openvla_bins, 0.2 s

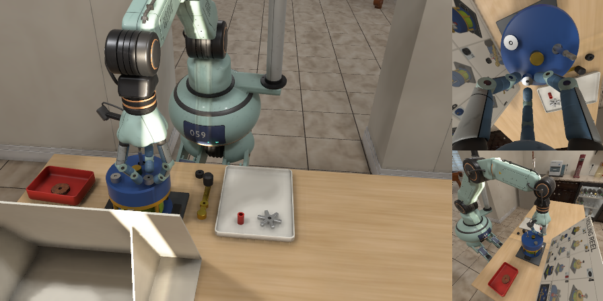R -154 46 828, -1 82 57, 83 -31 46, 26, tips 0 -21 147, 18 11 146, -18 10 147. Base. Camera 661, 0 -82 -57

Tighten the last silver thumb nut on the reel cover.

128 130 129 129 56 78 46 128 128 128 128 128 128 128 128 128 128 128 128
